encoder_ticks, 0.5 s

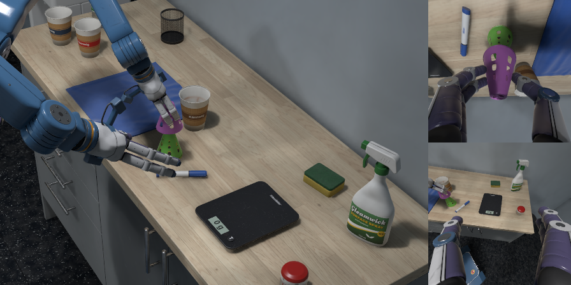R joints 172 -9 120 89 -42 -30, 570 -54 393, 55 60 -58, 79 -60 13, 126, tips 0 -75 146, 12 74 147, -12 74 147. L joints 159 58 127 -110 -51 5, 484 415 144, 34 25 -91, -58 81 1, 39, tips 0 28 146, 12 -30 146, -12 -26 146. Torso joints 845. Camera 892 -1080 1257, -14 77 -62, 98 21 3
4001,1944,3411,3056,1569,1710,126,0,-75,146,12,74,147,-12,74,147,3852,2705,3494,796,1466,2109,39,0,28,146,12,-30,146,-12,-26,146,845

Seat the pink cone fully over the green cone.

4001,1944,3411,3056,1569,1710,126,0,-75,146,12,74,147,-12,74,147,3736,2669,3474,692,1540,2220,25,0,20,144,12,-23,146,-12,-21,145,845
